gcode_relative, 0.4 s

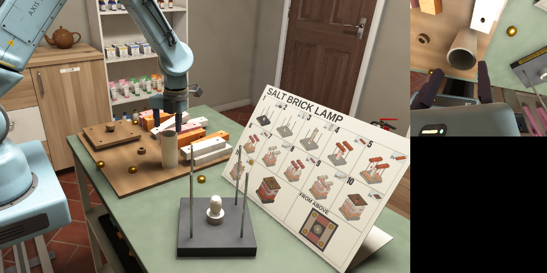R 516 -2 150, 0 0 -100, 50 -87 0, 61. Base. Camera 119 -720 544, 51 73 -46, 83 -56 2

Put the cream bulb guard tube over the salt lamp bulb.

G91 G1 X2.5 Y0.9 Z-31.9
